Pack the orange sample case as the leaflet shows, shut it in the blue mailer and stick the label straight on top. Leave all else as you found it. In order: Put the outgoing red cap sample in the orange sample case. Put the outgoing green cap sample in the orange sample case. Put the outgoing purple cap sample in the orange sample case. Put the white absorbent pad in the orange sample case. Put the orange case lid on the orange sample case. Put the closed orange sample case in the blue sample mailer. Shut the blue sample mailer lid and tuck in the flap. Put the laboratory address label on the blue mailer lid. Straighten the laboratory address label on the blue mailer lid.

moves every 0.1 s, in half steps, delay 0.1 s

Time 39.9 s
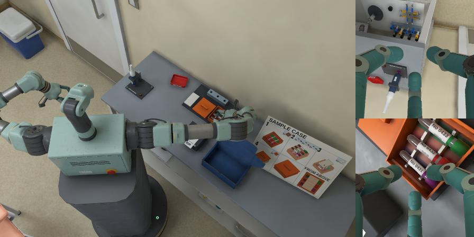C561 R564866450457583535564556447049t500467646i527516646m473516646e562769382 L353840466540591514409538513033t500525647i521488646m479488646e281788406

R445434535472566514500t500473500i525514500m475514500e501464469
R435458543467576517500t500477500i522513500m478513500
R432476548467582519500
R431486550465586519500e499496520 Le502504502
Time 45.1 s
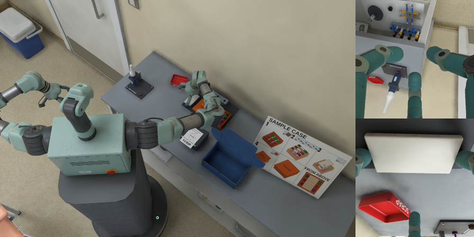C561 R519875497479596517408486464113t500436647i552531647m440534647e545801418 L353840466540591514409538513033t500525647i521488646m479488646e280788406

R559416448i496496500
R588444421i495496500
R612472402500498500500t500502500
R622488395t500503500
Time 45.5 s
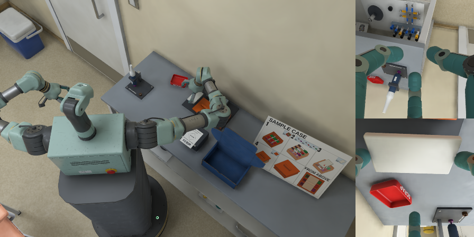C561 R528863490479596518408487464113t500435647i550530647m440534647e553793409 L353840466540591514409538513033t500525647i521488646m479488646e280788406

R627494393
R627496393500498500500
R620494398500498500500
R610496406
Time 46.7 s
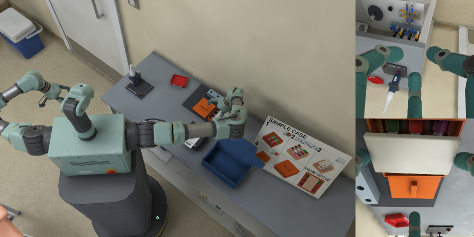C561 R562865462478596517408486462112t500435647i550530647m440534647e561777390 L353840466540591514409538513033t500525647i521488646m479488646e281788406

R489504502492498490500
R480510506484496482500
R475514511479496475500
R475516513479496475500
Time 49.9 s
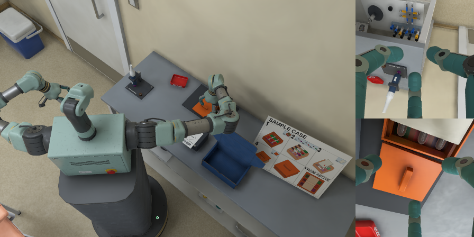C561 R548866472498600501426499433071t500451646i535521647m465520647e556788403 L353840466540591514409538513033t500525647i521488646m479488646e281788406

R461520528499480496500t500512500i489494500m511494500
R464520525499482496500t500512500i489494500m510495500
R473516519t500512500i495497500m505497500
Rt500512500i495497500m504498500
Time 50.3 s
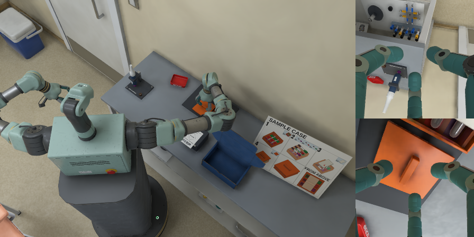C561 R543869476500600500432500426044t500465646i524514647m477514647e553792408 L353840466540591514409538513033t500525647i521488646m479488646e280788406

Rt500501500i497498499m503498499
Rt500504499i490494497m509495497
Rt500502500i499499500m501499500
Rt500508499i494496498m506497498
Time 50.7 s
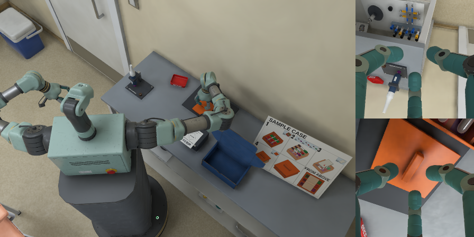C561 R542870477500600500433500426031t500471646i518510645m482510645e553793409 L353840466540591514409538513033t500525647i521488646m479488646e280788406

R498500498t500502500i504502501m496502501
R498514500t500502500m497502501
R498530500t500500501
R498540498
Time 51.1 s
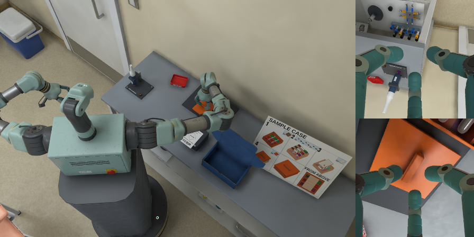C561 R542872477500600500433500426033t500475646i521512646m479512646e553794409 L353840466540591514409538513033t500525647i521488646m479488646e280788406

R498540498
R498528498
R498516498
hold
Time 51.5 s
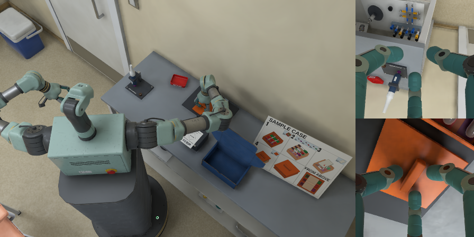C561 R542877477500600500433500426034t500475647i521512646m479512646e551796410 L353840466540591514409538513033t500525647i521488646m479488646e280788406

hold
hold
Rt500505500i497498500m503498500
Rt500506500i496498500m504498500
Rm504497500
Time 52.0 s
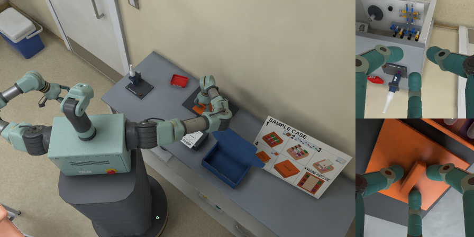C561 R542877477500600500433500426029t500478647i520511646m481511647e551797410 L353840466540591514409538513033t500525647i521488646m479488646e280788406

Rt500506500i496498500m504497500
Rt500506500i496498500m504497500
Rt500506500i496498500m505497500
Ri496497500m505497500
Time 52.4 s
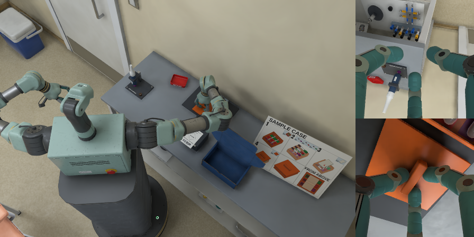C561 R542877477500600500433500426020t500484647i516510647m484510647e551796410 L353840466540591514409538513033t500525647i521488646m479488646e280788406

Rt500500499i500499500m506497499
Rm506496499
Rm507496499
Rm506496499
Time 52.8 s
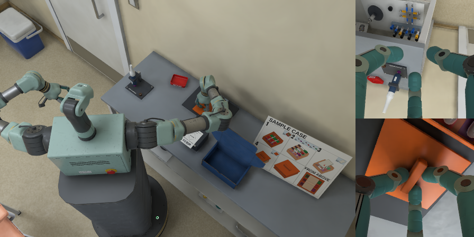C561 R542877477500600500433500426018t500483647i516509647m487508648e551796410 L353840466540591514409538513033t500525647i521488646m479488646e280788406

Rm506496499
Rm506495499
Rm507495499
hold
Rt500505498i495497498m507495496
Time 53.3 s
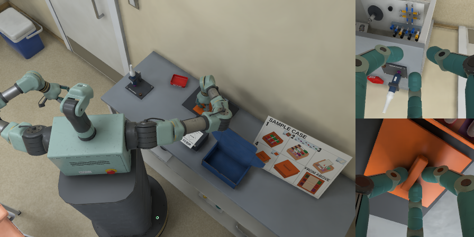C561 R542877477500600500433500426016t500482647i516509647m491506649e551796410 L353840466540591514409538513033t500525647i521488646m479488646e280788406

Rt500511495i488493494m513491491
Rt500517492i482490489m519488485
R498494498i484491490m518487485
R498466500t500517492i489492493m516486487
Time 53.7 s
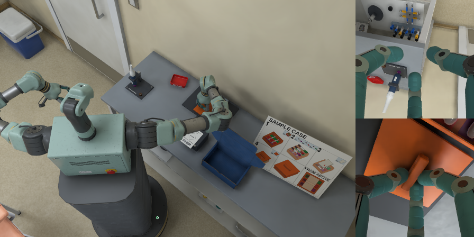C561 R542877477500600500433500426007t500484646i509506643m496506646e551797410 L353840466540591514409538513033t500525647i521488646m479488646e281788406

R498434498t500516492m514486488
R508418483500498500500
R521420462i490492494
R539444437500496500500
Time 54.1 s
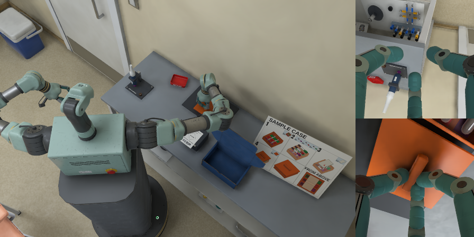C561 R543870476500600500433500425007t500484646i508506643m496506646e554791407 L353840466540591514409538513033t500525647i521488646m479488646e280788406

R552470415i491492494m513485489
R561490403500496500500
R564500400500496500500
R558502407500496502500m513484489
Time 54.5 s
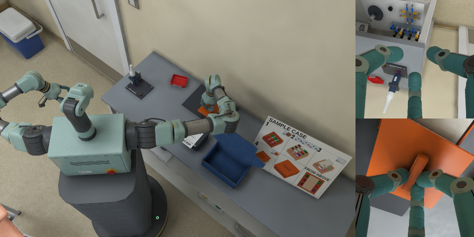C561 R550865465500600500435500424007t500484646i508506643m496506646e559782396 L353840466540591514409538513033t500525647i521488646m479488646e280788406

R549502421
R533500446
R517500469500498500500i491491494m512483488
R507498485
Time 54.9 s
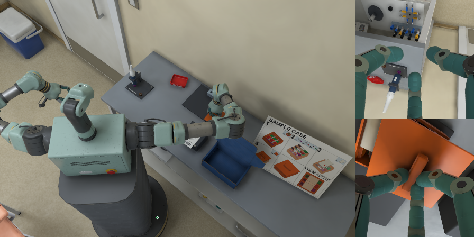C561 R557866454499600500436500423007t500483647i508506644m496506646e561776390 L353840466540591514409538513033t500525647i521488646m479488646e281788406

hold
hold
hold
R507500522497504497500t500517491i492492494m511483488
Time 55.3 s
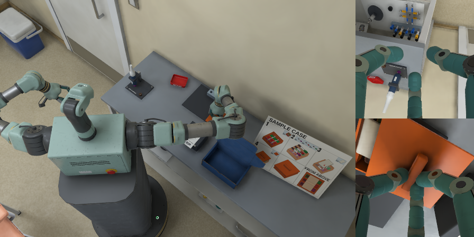C561 R558866453499600500436500423007t500483647i508505644m496506646e561775389 L353840466540591514409538513033t500525647i521488646m479488646e281788406

R516504545493508494500
R518508555491510494500
R517512551491510494500i493492495m511483489
R509512531
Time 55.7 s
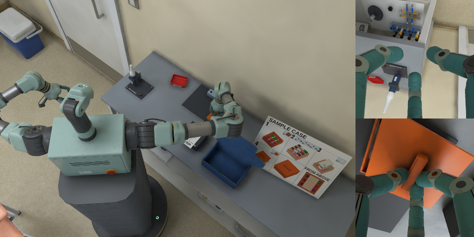C561 R561867459502600496433498425007t500483647i508505644m496505646e559782396 L353840466540591514409538513033t500525647i521488646m479488646e281788406

R506512512
R501508494498502498500
R502504484t500518491i494492496m510482489
R500502484504500499500
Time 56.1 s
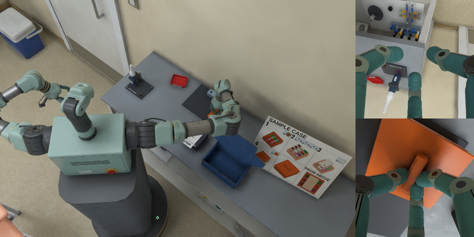C561 R561869461503600495432498427007t500483647i508505644m496505646e558785398 L353840466540591514409538513033t500525647i521488646m479488646e280788406

R501504486508500500500
R500504490512500501500
R500506492514500501500
hold
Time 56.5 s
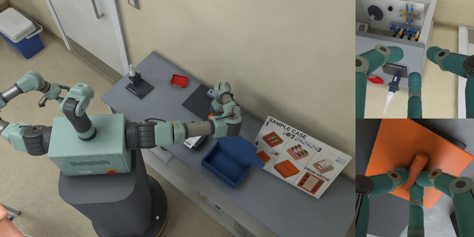C561 R562870459503600499432501427007t500483647i509505644m496505646e559783395 L353840466540591514409538513033t500525647i521488646m479488646e281788406

hold
hold
hold
hold
R498504498t500519490i495493496m509482489
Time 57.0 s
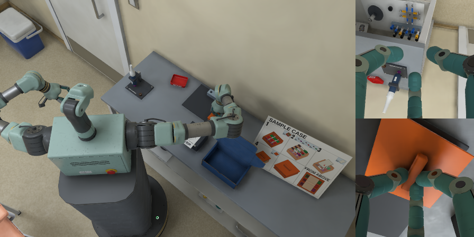C561 R562871459503600502432503427007t500483647i509505644m496505646e560782394 L353840466540591514409538513033t500525647i521488646m479488646e281788406

R498510498
R498516498
R498522498
R498526498
R498532498
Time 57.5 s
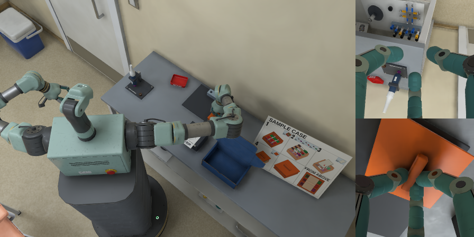C561 R562871459503600503432504427007t500483646i508505644m496505645e560782394 L352840465540591514409538513033t500525647i521488646m479488646e281788406

Rt500516492i488493492m516488488
R499530496
hold
hold
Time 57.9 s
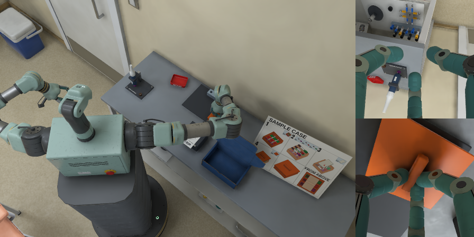C561 R562871459503600503431505427006t500484646i508506643m496506645e560783394 L352840465540591514409538513033t500525647i521488646m479488646e281788407

hold
R497502493
R494476492497500503500
R477444491497504503500
R458410486500510502500
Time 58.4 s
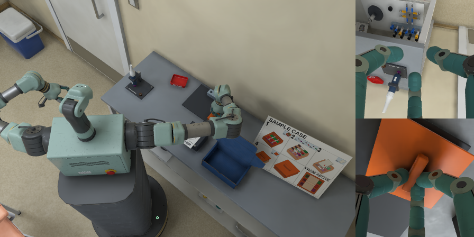C561 R561870459502600502431503427007t500484646i508506643m497506645e560781393 L353840466540591514409538513033t500525647i521488646m479488646e281788406

R435386481500516500500
R414380474500520500500
R396386470500522500500
R386396470500524500500
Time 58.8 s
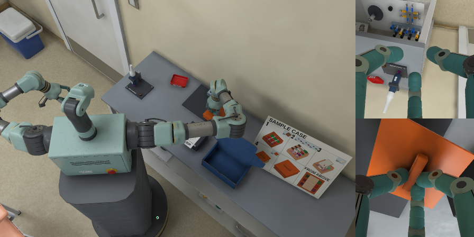C561 R550854456502600502425503434007t500484646i508506643m497506645e561773389 L353839465540591514409538513033t500525647i521488646m479488646e280788406

R374416469498528500500
R362434467498530500500
R353456462498530500500
R345472461500530500500
